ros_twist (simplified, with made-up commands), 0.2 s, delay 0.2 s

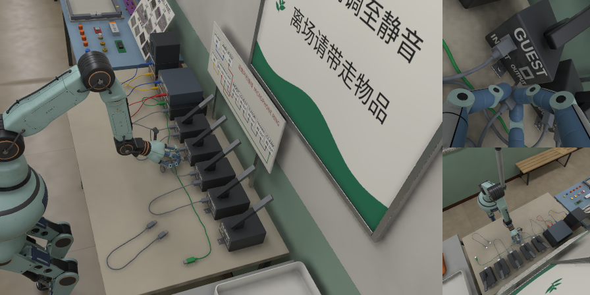R 581 20 46, 86 -1 -51, 25 -87 42, 7, tips 0 -15 145, 4 2 141, -13 8 145. Base. Camera 129 -1200 1358, 34 64 -69, 93 -35 13

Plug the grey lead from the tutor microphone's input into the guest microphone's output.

twist: {linear: {x: 0.010, y: 0.001, z: 0.004}, angular: {x: 0.01, y: 0.02, z: 0.02}}
gripper: {position: 0.000}
thumb: {thumb_x: 0.005, thumb_y: -0.016, thumb_z: 0.006}
index: {index_x: 0.000, index_y: 0.000, index_z: 0.000}
middle: {middle_x: -0.013, middle_y: 0.018, middle_z: 0.010}
cmd_vel: {linear: {x: 0.000, y: 0.000}, angular: {z: 0.00}}
